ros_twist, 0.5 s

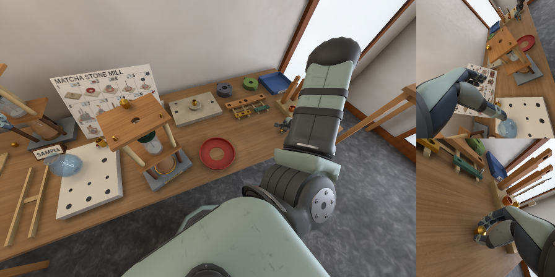R 278 -615 20, 1 1 -100, 58 -81 0, 17, tips 12 23 105, 21 52 106, 5 53 105, -8 34 51. L 441 251 420, 0 0 -100, -48 88 0, 79, tips 12 7 104, 18 -85 105, 4 -85 106, -10 -85 103. Base. Head -32 57. Camera 113 -38 630, 46 -28 -84, -52 -85 0

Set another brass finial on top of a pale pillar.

right_twist: {linear: {x: 0.019, y: 0.034, z: 0.097}, angular: {x: 0.00, y: 0.00, z: 0.44}}
right_gripper: {position: 0.002}
right_thumb: {thumb_x: 0.001, thumb_y: 0.003, thumb_z: -0.001}
right_index: {index_x: -0.001, index_y: -0.002, index_z: -0.002}
right_middle: {middle_x: 0.000, middle_y: 0.000, middle_z: 0.000}
right_ring: {ring_x: 0.000, ring_y: 0.002, ring_z: -0.005}
left_twist: {linear: {x: 0.000, y: -0.001, z: 0.000}, angular: {x: 0.00, y: 0.00, z: 0.00}}
left_gripper: {position: 0.080}
left_thumb: {thumb_x: 0.000, thumb_y: 0.000, thumb_z: 0.000}
left_index: {index_x: 0.000, index_y: 0.000, index_z: 0.000}
left_middle: {middle_x: 0.000, middle_y: 0.000, middle_z: 0.000}
left_ring: {ring_x: 0.000, ring_y: 0.000, ring_z: 0.000}
cmd_vel: {linear: {x: 0.000, y: 0.000}, angular: {z: 0.000}}
head: {pan: 0.00, tilt: 0.00}
